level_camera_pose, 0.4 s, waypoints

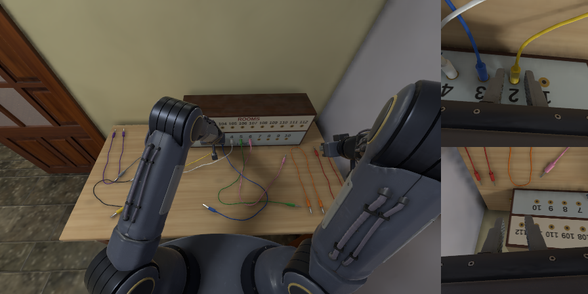R 403 532 409, 9 78 61, -99 15 -4, 29. L -37 701 574, -1 87 50, -100 0 -3, 28. Base. Head 0 52. Camera 773, 0 79 61, 100 0 0
R601633352509578561401515496029 L491675393499587550400500497028 B500500500 E500500

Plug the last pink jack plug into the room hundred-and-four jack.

R597637357525578557404514524029
